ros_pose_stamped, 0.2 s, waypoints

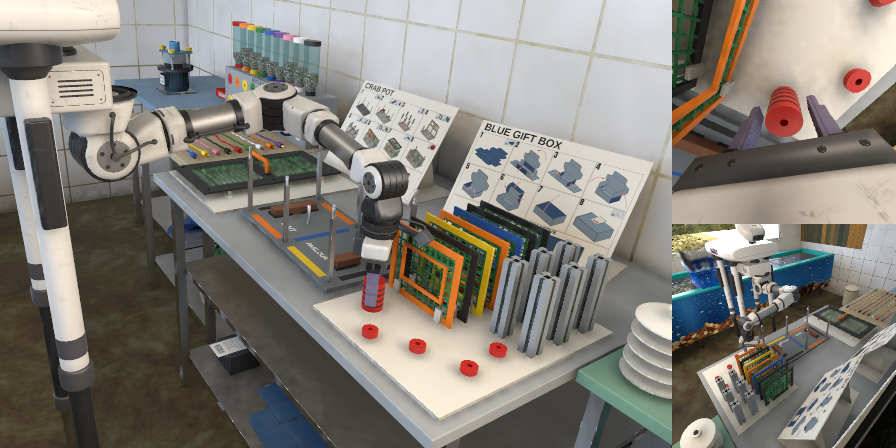R 621 -368 844, 0 1 -100, -71 -71 -1, 62. Base. Camera 1 -1107 1405, 53 75 -41, 83 -55 6
pose: {position: {x: 0.6214, y: -0.3676, z: 0.8443}, orientation: {x: -0.924, y: 0.382, z: 0.000, w: 0.003}}
gripper: {position: 0.0617}
base: {forward: 0.0000, left: 0.0000, turn_left: 0.000}

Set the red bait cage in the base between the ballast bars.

pose: {position: {x: 0.6213, y: -0.3678, z: 0.8444}, orientation: {x: -0.924, y: 0.382, z: -0.001, w: 0.003}}
gripper: {position: 0.0217}
base: {forward: -0.0002, left: -0.0001, turn_left: 0.000}
